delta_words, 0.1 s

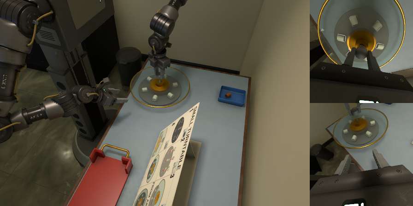R -183 774 730, 64 59 49, 61 0 -79, 66. L 3 771 873, 0 100 0, 65 0 -76, 34. Base. Camera 1665, -2 75 66, 100 3 0

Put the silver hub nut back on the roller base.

R right 0 L down 9 close 12 B500500500
